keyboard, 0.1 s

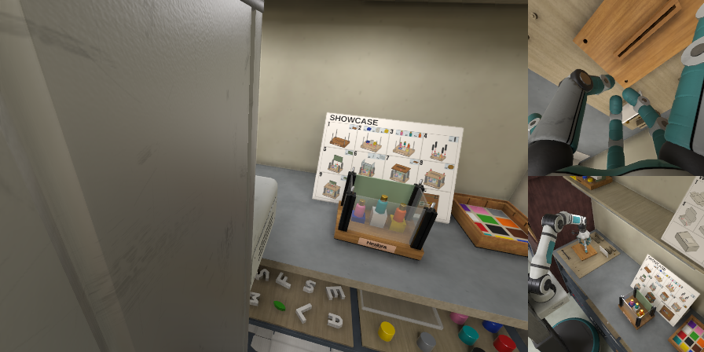R -325 326 823, 1 100 -1, 44 1 90, 17, tips 0 -16 146, 113 -37 129, 10 14 147, -10 13 147, -111 -36 131. Base. Camera 486, 3 46 89, 100 -6 0

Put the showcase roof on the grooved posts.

> a20 f3 w6 q2 x1
